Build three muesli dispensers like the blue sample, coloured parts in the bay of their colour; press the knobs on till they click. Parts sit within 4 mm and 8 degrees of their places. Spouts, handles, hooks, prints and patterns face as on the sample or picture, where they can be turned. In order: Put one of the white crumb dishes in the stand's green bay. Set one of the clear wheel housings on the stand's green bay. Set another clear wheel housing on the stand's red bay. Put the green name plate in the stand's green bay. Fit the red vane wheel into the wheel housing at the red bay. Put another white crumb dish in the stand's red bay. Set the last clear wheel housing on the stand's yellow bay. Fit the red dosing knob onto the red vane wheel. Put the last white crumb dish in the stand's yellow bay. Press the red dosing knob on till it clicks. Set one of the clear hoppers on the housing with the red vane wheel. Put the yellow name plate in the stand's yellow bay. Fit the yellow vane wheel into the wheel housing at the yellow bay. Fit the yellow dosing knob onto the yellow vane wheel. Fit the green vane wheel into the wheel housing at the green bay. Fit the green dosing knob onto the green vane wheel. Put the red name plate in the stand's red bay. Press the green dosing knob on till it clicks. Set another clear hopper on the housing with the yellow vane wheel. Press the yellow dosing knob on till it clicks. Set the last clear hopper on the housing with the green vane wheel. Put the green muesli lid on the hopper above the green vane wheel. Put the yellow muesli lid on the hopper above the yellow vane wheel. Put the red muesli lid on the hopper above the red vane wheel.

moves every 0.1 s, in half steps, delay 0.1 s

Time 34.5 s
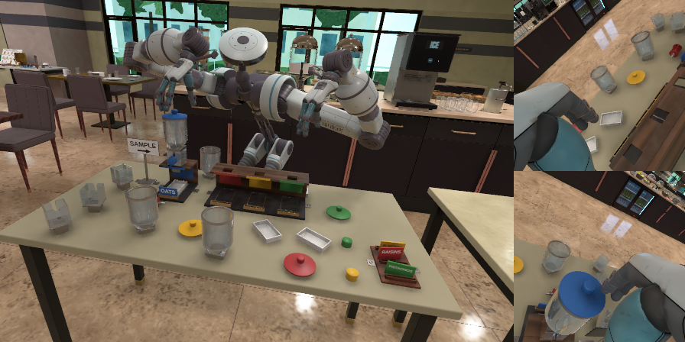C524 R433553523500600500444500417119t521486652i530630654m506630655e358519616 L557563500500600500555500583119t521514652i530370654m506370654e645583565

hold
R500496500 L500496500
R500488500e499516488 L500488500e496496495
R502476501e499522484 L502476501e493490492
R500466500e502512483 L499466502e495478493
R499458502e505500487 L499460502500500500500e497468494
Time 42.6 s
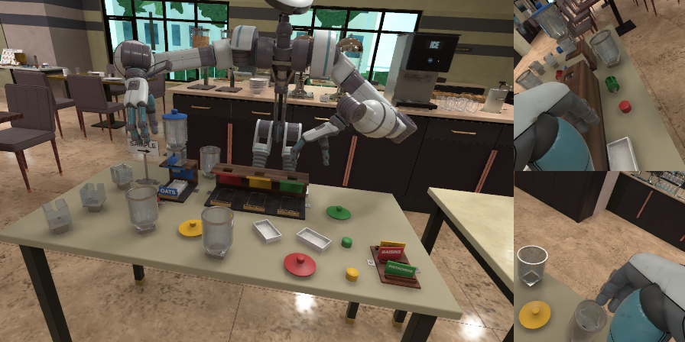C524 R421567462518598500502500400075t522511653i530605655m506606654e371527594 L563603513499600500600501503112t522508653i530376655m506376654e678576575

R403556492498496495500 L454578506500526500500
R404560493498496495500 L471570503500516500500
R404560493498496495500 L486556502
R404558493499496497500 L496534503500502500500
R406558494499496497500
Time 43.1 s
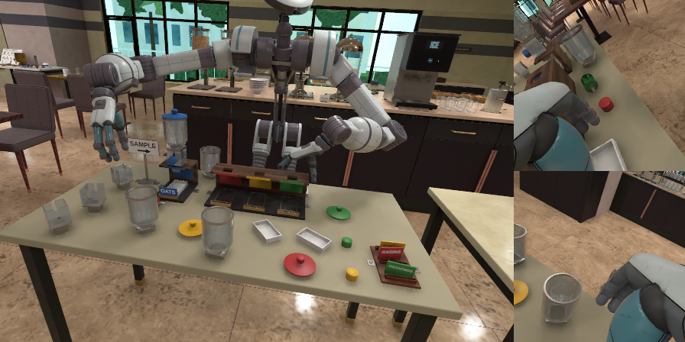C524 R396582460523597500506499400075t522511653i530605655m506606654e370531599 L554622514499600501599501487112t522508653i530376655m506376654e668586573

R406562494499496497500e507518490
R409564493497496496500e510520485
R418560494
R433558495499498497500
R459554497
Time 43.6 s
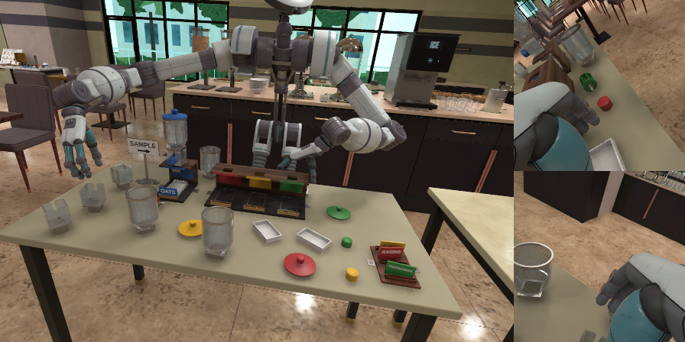C524 R373597458526597500509498400075t522511653i530605655m506606654e373536596 L554622514499600500599501487112t522508653i530376655m506376654e668586573

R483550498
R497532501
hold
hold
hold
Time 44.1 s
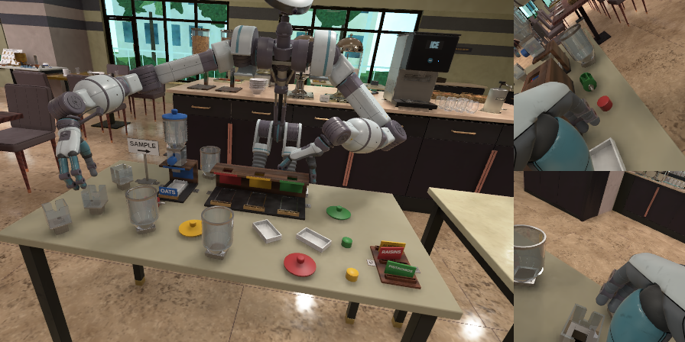C524 R369605458526596500510498400075t522511653i530605655m506606654e375541593 L554622514499600500599501487112t522508653i530376655m506376654e668586573

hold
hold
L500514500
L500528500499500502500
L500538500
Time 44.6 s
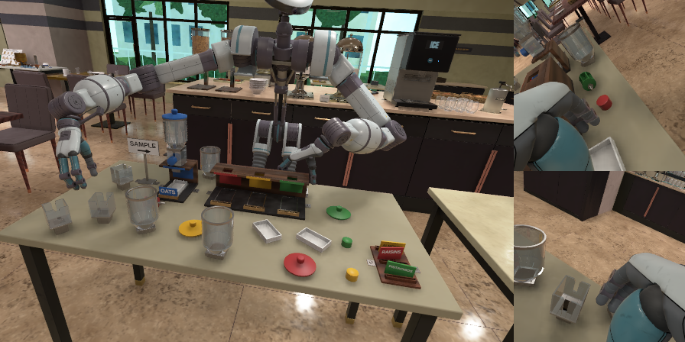C524 R370605458526597500510498400075t522511653i530605655m506606654e375541593 L554624514499600500599501487112t522508653i530376655m506376654e668586573

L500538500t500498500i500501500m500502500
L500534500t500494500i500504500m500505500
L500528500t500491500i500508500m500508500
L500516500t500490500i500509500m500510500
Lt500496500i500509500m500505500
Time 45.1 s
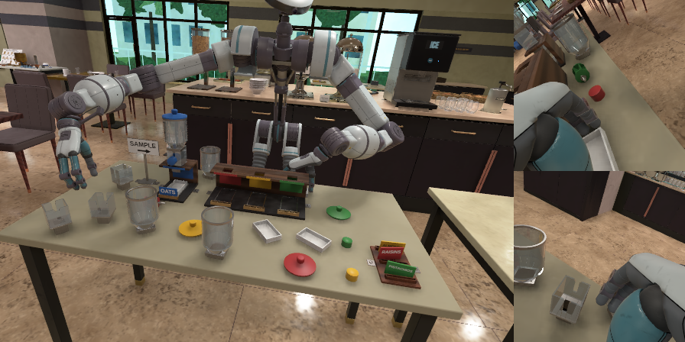C524 R370605458526597500510498400075t522511653i530605655m506606654e375541593 L554632514498600500599502487098t522500653i530383655m506382654e667588576

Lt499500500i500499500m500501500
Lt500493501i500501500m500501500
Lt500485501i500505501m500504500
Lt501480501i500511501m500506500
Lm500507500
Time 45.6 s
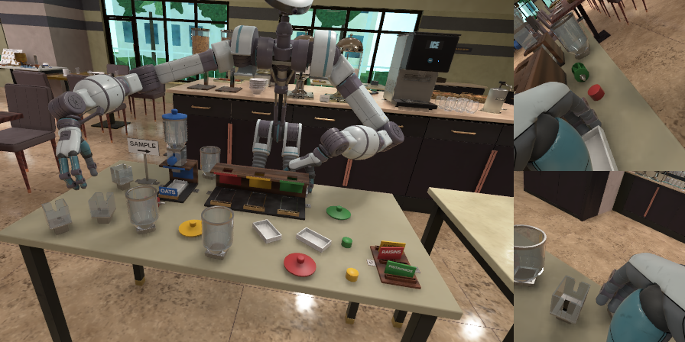C524 R370605458526597500510498400075t522511653i530605655m506606654e375541593 L554632514498600500599502487091t522496654i530385655m506385654e667589576

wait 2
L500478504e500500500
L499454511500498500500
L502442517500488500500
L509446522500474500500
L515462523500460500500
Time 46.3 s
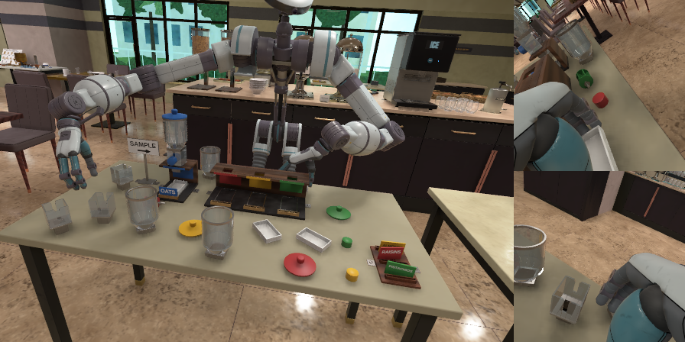C524 R370605458526597500510498400075t522511653i530605655m506606654e375541593 L554625516498600500599502490091t522496654i530385655m506385654e668587577

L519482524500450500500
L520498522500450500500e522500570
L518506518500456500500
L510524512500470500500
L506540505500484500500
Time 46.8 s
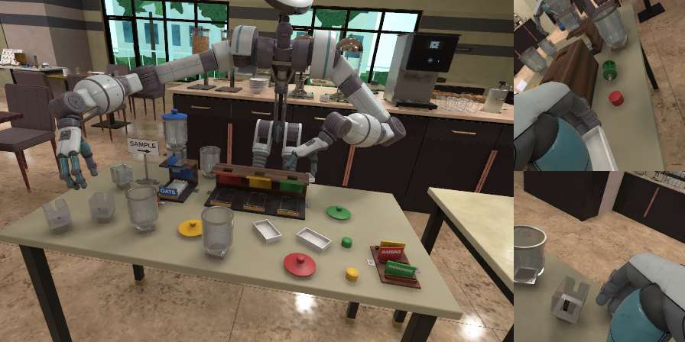C524 R370605458526597500510498400075t522511653i530605655m506606654e375541593 L559620521498600500596502529091t522496654i530385655m506385654e675586591

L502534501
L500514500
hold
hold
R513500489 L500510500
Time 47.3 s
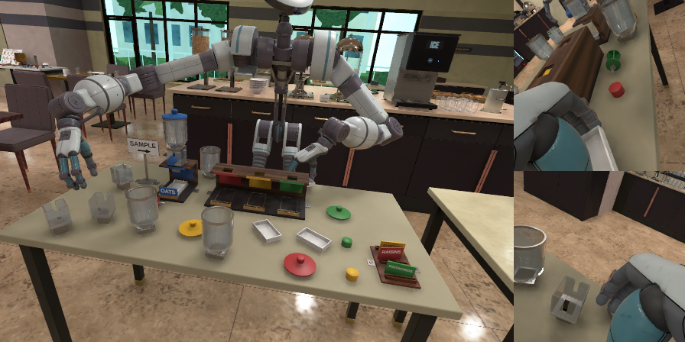C524 R370605458526597500510498400075t522511653i530605655m506606654e375541593 L559626522498600500593502536091t522496654i530385655m506385654e675587596

R527500474500498500500 L500520500
R540500462 L500526500
R543500457 L501522498
R545500456e515502463 L502514501
R544500458e517500464
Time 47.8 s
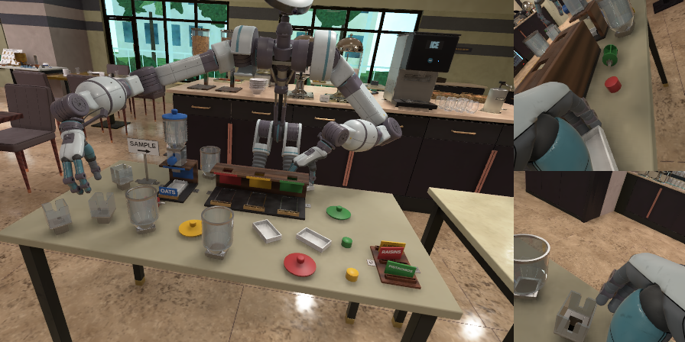C524 R378605450526596501511498401075t522511653i530605655m506606654e378543587 L560631522498600500593502536091t522496654i530385655m506385654e674588598

R538498461 L500500500498500499500
R532498469
R519502481
hold
hold
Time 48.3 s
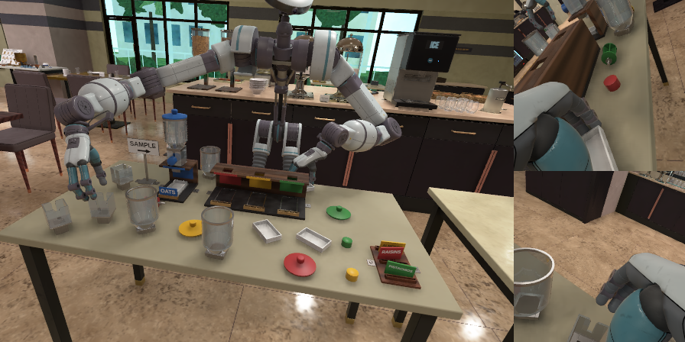C524 R386605442526597501510498401075t522511653i530605655m506606654e382543579 L560631522499600499593501536091t522496654i530385655m506385654e674588598

hold
L500500500
L500504500
R502500501500498500500 L500506500
L500506500
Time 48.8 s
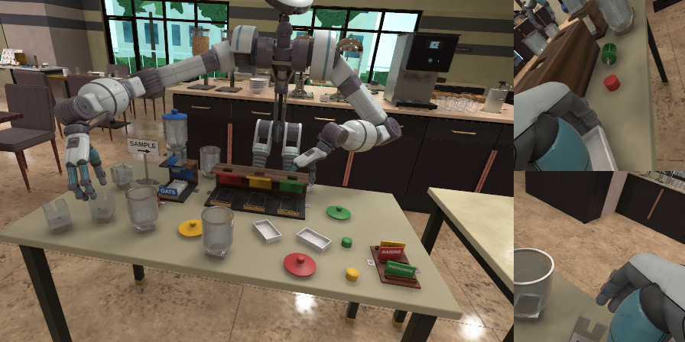C524 R386605442526597501511498401075t522511653i530605655m506606654e382543579 L560632522499600499593501536091t522496654i530385655m506385654e674588598

R500500500 L500506500
L500508500
R500500500 L500500500
hold
hold
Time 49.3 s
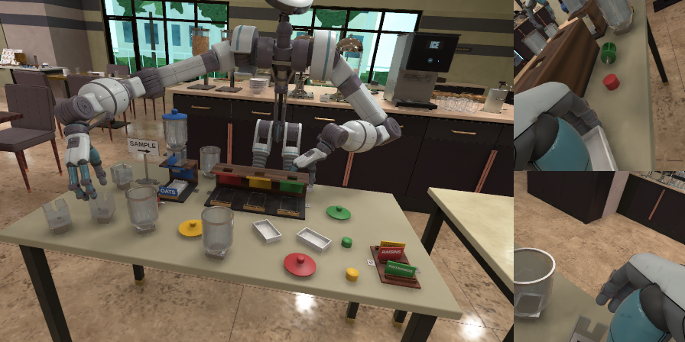C524 R386605443526597501511498401075t522511653i530605655m506606654e382543579 L560632522499600499593502536091t522496654i530385655m506385654e674588598

hold
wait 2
R502516501
R505532503
R508546502
R506544501t500502500i500499500m500498500
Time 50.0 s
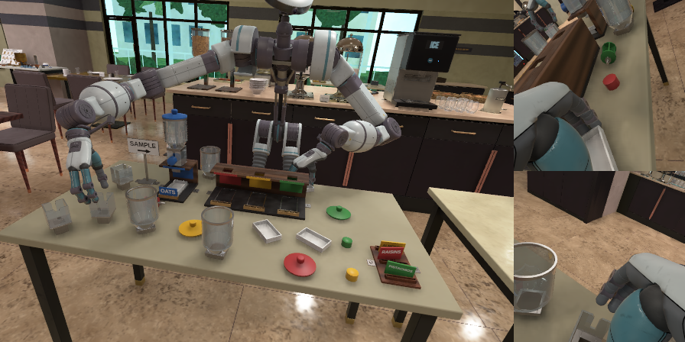C524 R386609443526597501511498401075t522511653i530605655m506606654e382545579 L560632522499600499593502536091t522496654i530385655m506385654e674588598

R504542500t500505500i500495500m500495500
R504532502t500508500i500492500m500492500
Rt500510500i500490500m500490500
R502506501t500511500i500489500m500489500
Rt500501500i500498500m500499500
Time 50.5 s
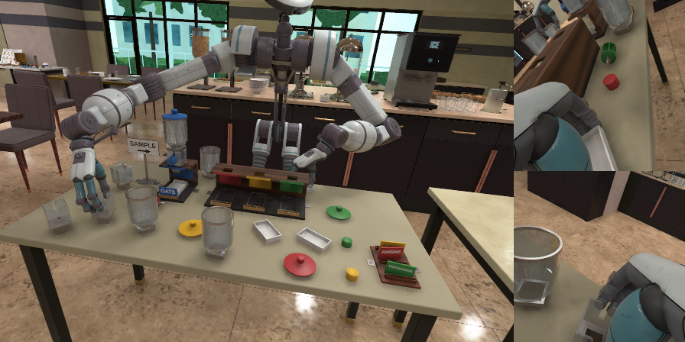C524 R387617443526597501511498401056t522520653i530596655m506596655e384549579 L560632522499600499593502536091t522496654i530385655m506385654e674588598

Rt500506499i500496499m500499499
Rt501513498i500492499m500497499
Rt501516497i500490498m500495498
Rm500496499
Rt501517497i500487498m500493499
hold
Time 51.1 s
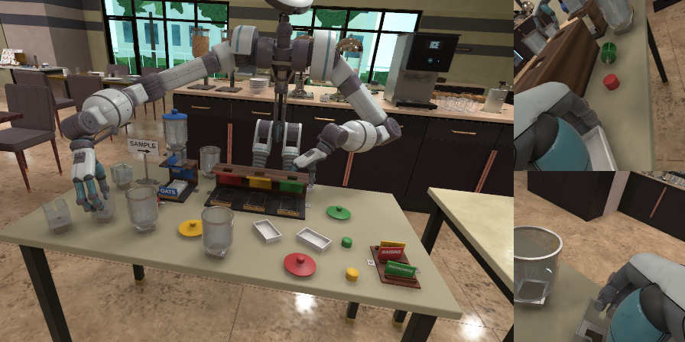C524 R387617443526597501511498401050t522523653i530594654m506594654e384549579 L560632522499600499593502536091t522496654i530385655m506385654e674588598

hold
R500476500 Lt500488500i499508501m500505500
R500450500 Lt500496500i500503500m500502500
R498424499e483464507 Lt500501500i500499500m500499500
R499412502e481458506
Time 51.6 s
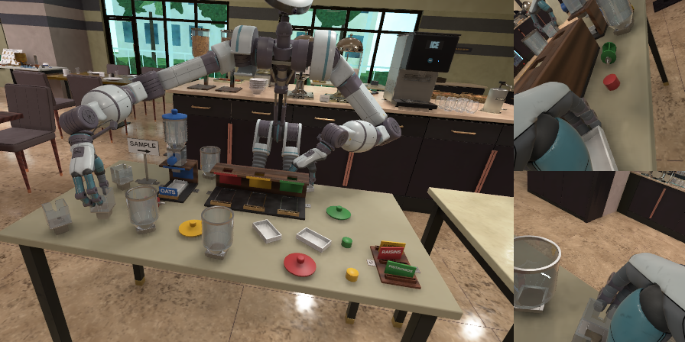C524 R388611443526597501511498401050t522523653i530593654m506593654e383547579 L560632522499600499593502536093t522498654i530385655m506385654e674588598

R500396500500502500500e480456508 Li500499500m500499500
R504390500500504500500e479456510 L500496500t500500501i500499500m500499500
R522392505500506500500 L502474501500502500500t500502500i500497500m500497500
R545400512501506498500 L502454501500504500500t500508500i500493500m500493500
R573424520501506498500 L506448501498518504500t500508499i500493500m500493500
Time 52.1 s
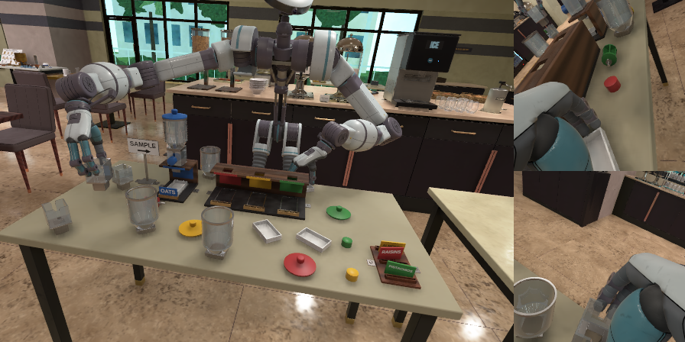C524 R390584444526597500508497400050t522523653i530593654m506593654e378536582 L560629522499600499594502535098t522500654i530381655m506382654e675588598

R594452526500506500500 L512460504495536509500t500506499i500497500
R610476527500504500500e488488523 L517472502494548512500
R613488529500504500500e492492516 L520482501494554512500
R613494529501504498500e496496507 L520488501492556512500t500501500
R613500529501504498500 L518490500491556513500
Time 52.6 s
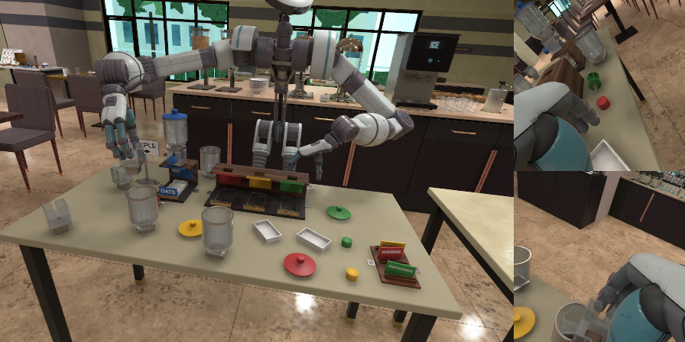C524 R416575451525597498503497400050t522523653i530593654m506593654e374532588 L563621523490599495599510499111t522508653i530376655m506376654e682577590

R612500531501504498500 L517492502489556512500
R612500531501504498500 L517494502487556511500
R613498529501504498500 L517494502486556511500
R613500529500504500500e511510479 L520494501485556508500
R613500529500504500500e515510472 L518492500483554507500
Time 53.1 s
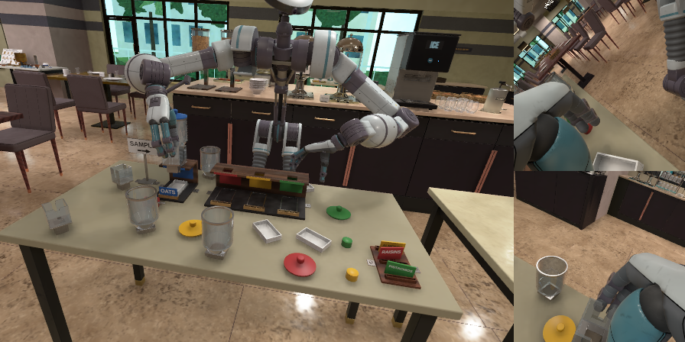C524 R445575458526597497498498400050t522523653i530593654m506593654e375534587 L567618523476597491585517451112t521508653i530376655m506376654e684572584

R612500531e519516467 L518494500482554509500
R615500530501502498500e525522461 L517496502480554508500
R612500531501504498500e526522457 L517496502478552507500
R613500529500504500500 L515500501478548507500
R613502529500504500500 L511508501481542506500
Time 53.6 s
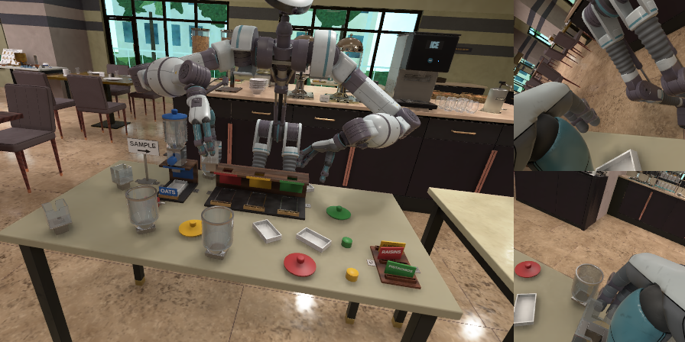C524 R474575466526597496495498400050t522523653i530593654m506593654e380538578 L570616523464593488552509415112t521508653i530376655m506376654e682572578

R615500530500504500500 L503524499487530503500
R612502531502504501500e550528438 L496538498493516501500
R612504531502504501500e556526435 L496530498
R613504529500504500500e562526433
R615506530500504500500e569530432
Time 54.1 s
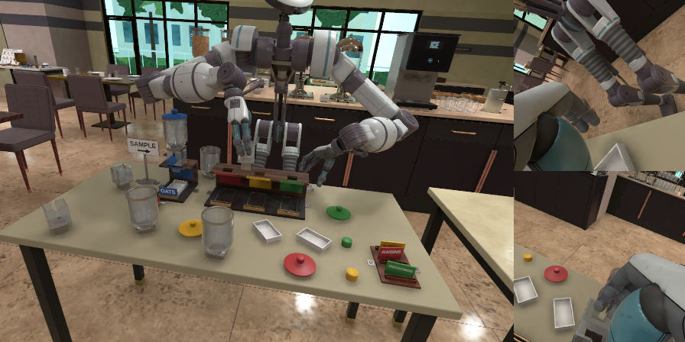C524 R504576474525597496491498400050t522523653i530593654m506593654e393546563 L571622523460591487535502406112t521508653i530376655m506376654e680574576

R613508529500504500500e575532433
R613508529500504500500e583532435
R609510529500504500500e586530438
R601512527500504500500e584528447
R586520524500504500500e576526458 L500500500
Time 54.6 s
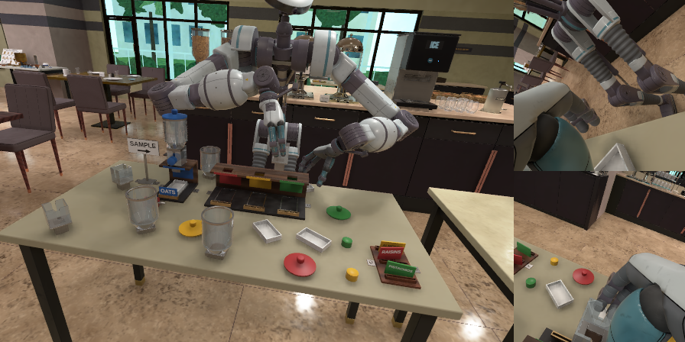C524 R532578481525597494486498401050t522523653i530593654m506593654e412554546 L571622523460591487535502406112t521508653i530376655m506376654e680574576

R561530518e552526477
R533540510e528524494
R512528504
R502510501
hold
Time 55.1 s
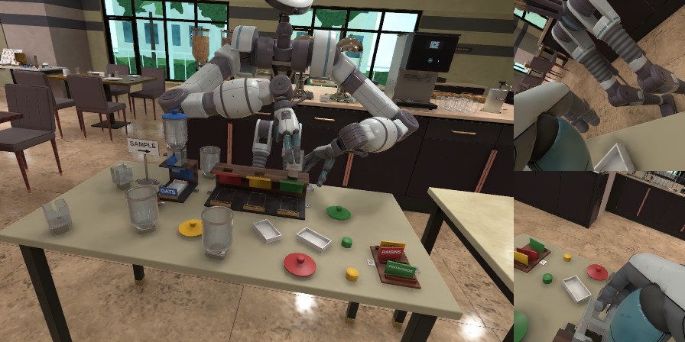C524 R544585484525597494485498401050t522523653i530593654m506593654e424560541 L571622523460591487535502406112t521508653i530376655m506376654e680574576

hold
hold
Li499499499m500508500
Lt500502500i496497499m500534492
Lt500504499i494495498m501561466
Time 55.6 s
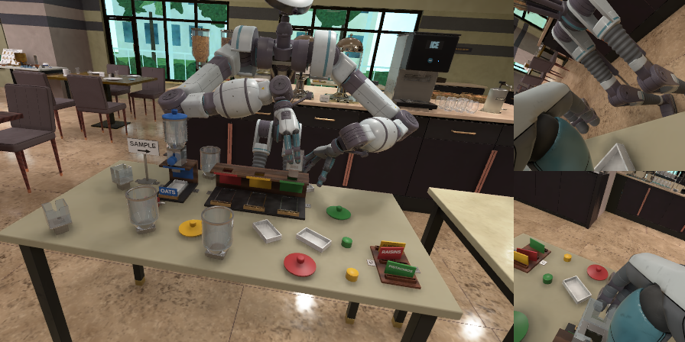C524 R544585484525597494485498401050t522523653i530593654m506593654e424560541 L571622523460591487535502406110t521508653i529376655m506382654e680574576

R500500500500502500500 Lt500505499i493495499m502556448
Li497497499m499531455
Li496498499m500509478
Lm501503491
Lm501500493
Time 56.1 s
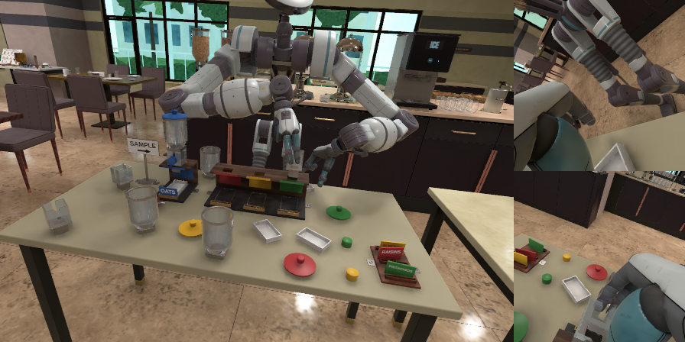C524 R544585484525597494484498401050t522523653i530593654m506593654e424560541 L571622523460591487535502406085t521513652i522371653m507445599e680574576

Lt500494502i500502501
R496504503505500494500 L500502500t500490502i500506502
R493512505511500488500 L500504500t500488501i500508502
R487516507513500484500 L498504499498498499500t500489500i500510501
R487516507512500486500 L498504499t500491499i500510500
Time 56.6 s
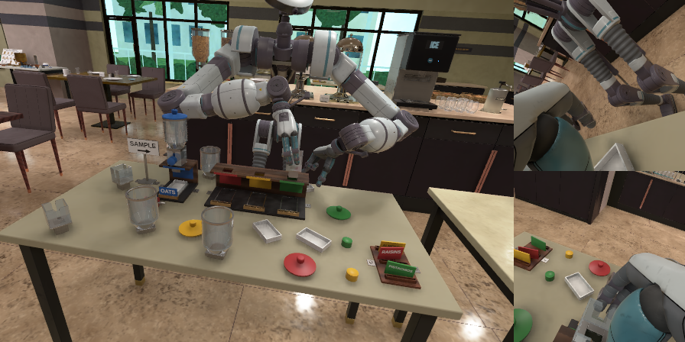C524 R543587485530595499484503401050t522523653i530593654m506593654e423562543 L571623523460591487535502406070t522502654i522378655m508445593e680574576

R491516504508500488500 L498504499t500491500i500510500
R496518500506500492500 L500504500t500496500i500510500
R497512496 L500504500t500495500i500504500
R497506496500500500500 L500504500i500503500
R506510505492500512500 L498506499t500499500
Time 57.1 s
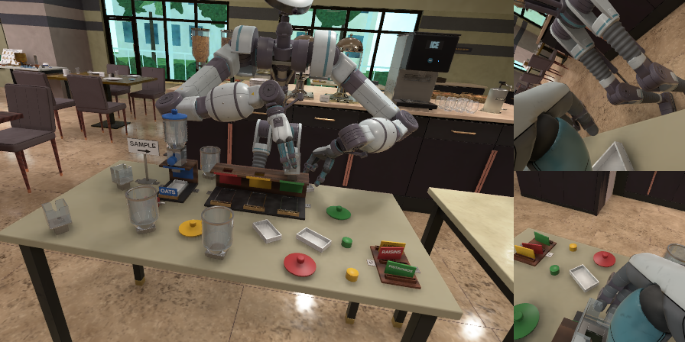C524 R542590486537593504485510402050t522523653i530593654m506593654e419565548 L570624523460591486536501407053t522492653i522392655m508445593e680574577

R514508512485500519500 L498504499t500494500i500508500m500501498
R515504510487500516500 L500504500t500499500i500501500m500501500
L502504501t500496500i500502500
L500504500t500501500i500498500m500500501
L498504499
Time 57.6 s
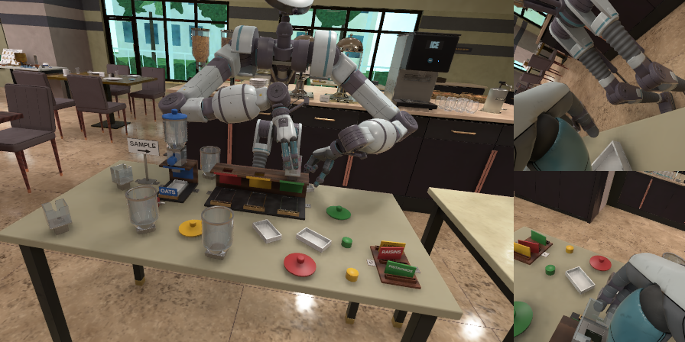C524 R543592487528596497484501401050t522523653i530593654m506593654e423565545 L570625523460591486536501407047t522488653i522396655m508446593e679575577

L498504499
L498508499
L496520498
L493532496499500502500t500498500
L492534498t500495500i500504500
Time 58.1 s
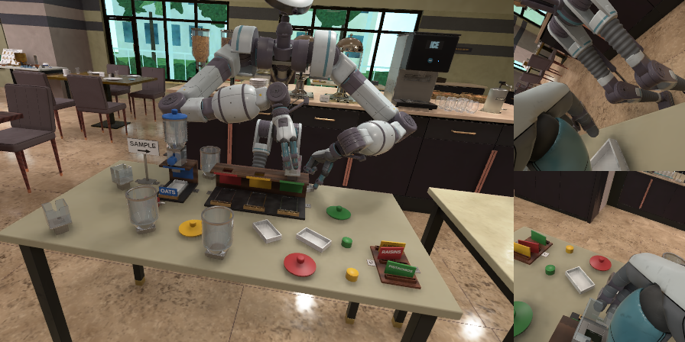C524 R543591487528596497484502401050t522523653i530593654m506593654e423565545 L570628522460591486536501407048t522489653i522395655m508446593e678576577

L494528499t500492500i500507500
Lt500490500i500510500
Rt499517497 L500504500t499490500i500511500
L500500500t500499500i500502500
Lt500494499i500507499m500500497
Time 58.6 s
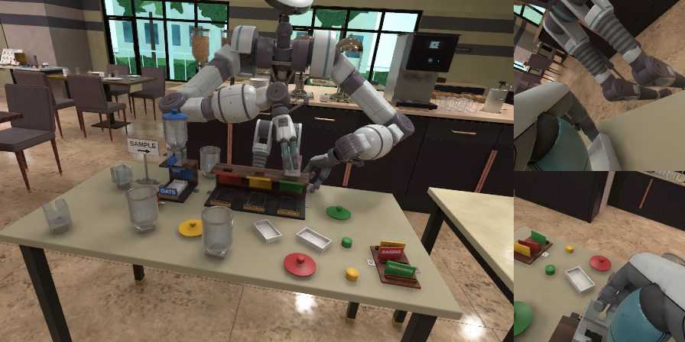C524 R543591487528596497484502401050t521523653i530593654m506593654e423565545 L569633522460590486536501407033t521478654i522405655m508446593e677579578

Lt501487498i501513498m500501496
Lt501483497i502516497m500500496
Lm500500496
Lt501482497i502518497m500500496
Li502518497m500500496
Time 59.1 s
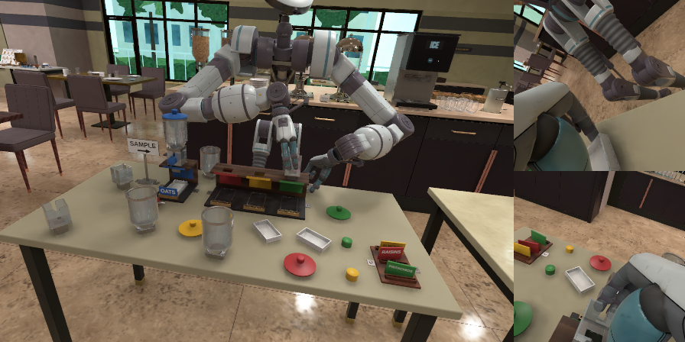C524 R543592487528596497484502401050t521523653i530593654m506593654e423565545 L568633522460590486536501407031t521477653i522406654m508446587e677579578

Rt502517497 Lm500500496
R502502501e499494497
R504510505498500504500 Lm501500496
R506518505496500507500
R506522505496498507500
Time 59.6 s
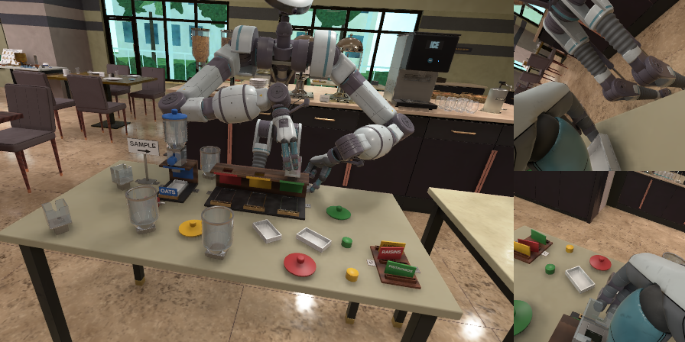C524 R544593487527596496484501401050t522523653i530593654m506593654e423564545 L568633522460590486536501407031t521477653i521406654m509446581e677579578

R504518502t501513499i500491499m500495499 Lm500499498
R500512500500500500500t500504500i500497500m500498500
R498508499t500499500i500501500m500501500 L500496500
L500476500
R500500500i500501500m500501500 L500450500503498499500
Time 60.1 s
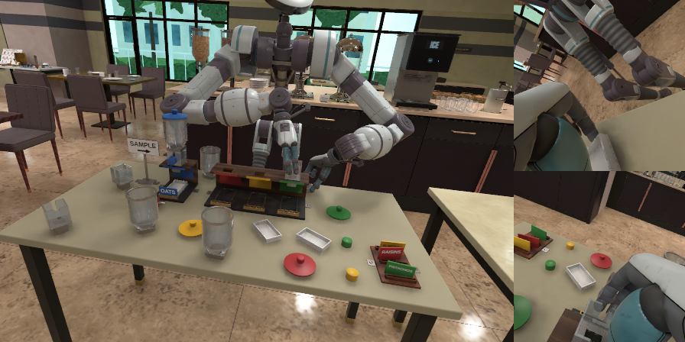C524 R544597487525597495485499401053t522521653i530594655m506594655e424566545 L568632522460590486536501407031t521477653i521406654m509445579e677579578

Rt500500499i500501500m500501500 L500428500509486500500
Rt500498500i500503500m500503500 L500416500515474501500
Rt500493500i500507500m500507500 L498408499522462500500
R499498502t500490500i500509500m500509500 L498404499527454500500
Rt500492500i500508500m500508500 L498408499529450501500
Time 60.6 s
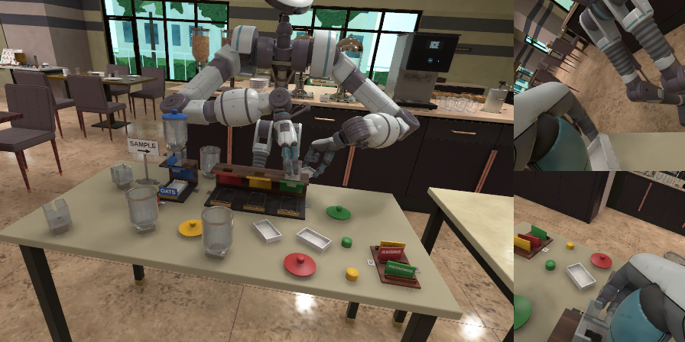C524 R544596487525597495485499401063t522516653i530600655m506600655e424566545 L568612522463592489555512417031t521477653i521406654m509445579e681573576

R500494500 L498412499527450500500
R497476501 L498414499528448499500
R493452501e493474487 L499416497528448499500
R486430497498498499500e486460484 L498420495526448498500
R476420494497494501500 L496424491524448497500
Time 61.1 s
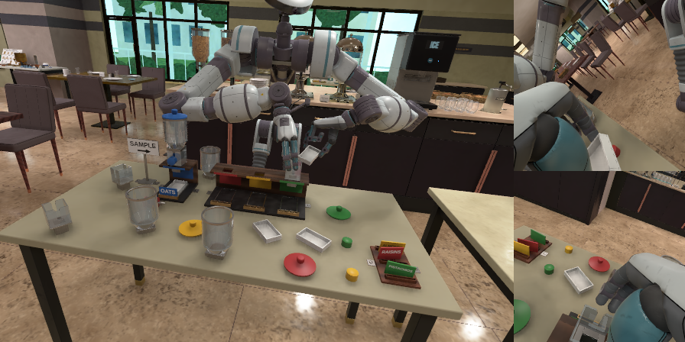C524 R543590488525597495485499401075t522510653i530606655m506606655e423564544 L568589522469595496585526455031t521477653i521406654m509445579e688562579

R448428478496482503500 L491432482524446497500
R421444461495468506500 L489440474522446496500
R401464447493460505500e398438553 L483452467523448494500
R394480443491458504500e399442565 L479460458522448493500
R393492440491456504500 L477470448520446492500
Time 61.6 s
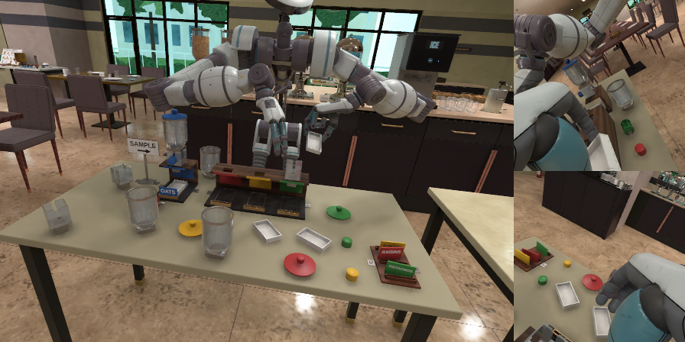C524 R526575479522597496508494401075t522510653i530606655m506606655e408550548 L566574516474597503597525504031t521477653i521406654m509445579e694551578

R396498440491454504500 L477478441520446492500
R396502440491454504500 L472486432518446491500
R394502439492454503500 L470494424519446490500
R393500438492454503500 L467498420518446487500
R393500438492456503500 L465500419516446486500
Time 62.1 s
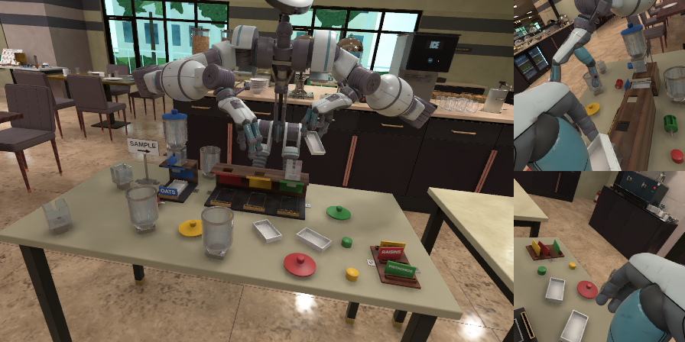C524 R499574465519598497548488413075t522510653i530606655m506606655e390539562 L559569499479597510584512552031t521477653i521406654m509445579e687555564

R394502439493456505500 L465500419515446485500
R396502440493454505500 L468500418515444485500
R394502448493452505500 L468500418515444485500
R392506456493452505500e512500481 L466500417514446482500
R387510471493448505500e513498480 L465500419512448481500
